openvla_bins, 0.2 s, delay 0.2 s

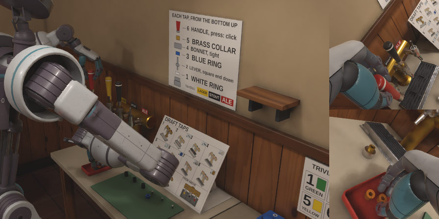R -324 273 1816, 2 91 41, 38 -39 84, 21, tips 22 37 153, 34 79 155, 9 79 155. L -381 -172 1918, -1 93 37, -100 1 -4, 19, tips 21 -37 153, 34 -78 154, 8 -76 155. Camera 947, 0 -93 -37

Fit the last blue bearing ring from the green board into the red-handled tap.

129 119 123 128 125 127 60 129 124 128 128 132 128 128 132 128 128 128 128 128 128 128 10 128 128 128 128 128 128 128 128 128
